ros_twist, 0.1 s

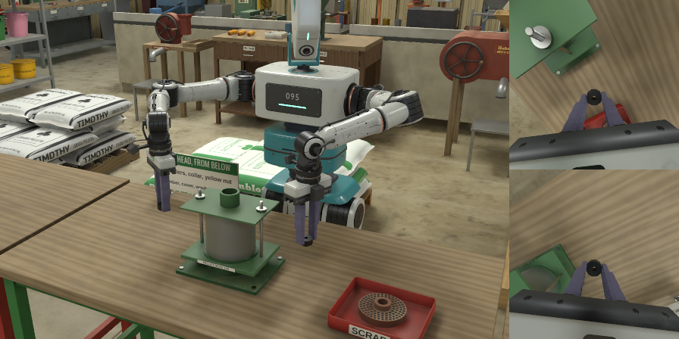R 573 -218 157, 1 0 -100, -54 -84 0, 34. L 546 243 157, 0 0 -100, -93 36 0, 34. Base. Camera 1768 793 879, -80 -47 -37, -50 87 -1

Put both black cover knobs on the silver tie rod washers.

right_twist: {linear: {x: -0.004, y: 0.126, z: 0.192}, angular: {x: -0.02, y: 0.02, z: 1.24}}
right_gripper: {position: 0.000}
left_twist: {linear: {x: 0.004, y: -0.127, z: 0.192}, angular: {x: 0.00, y: 0.01, z: 0.84}}
left_gripper: {position: 0.000}
cmd_vel: {linear: {x: 0.000, y: 0.000}, angular: {z: 0.00}}
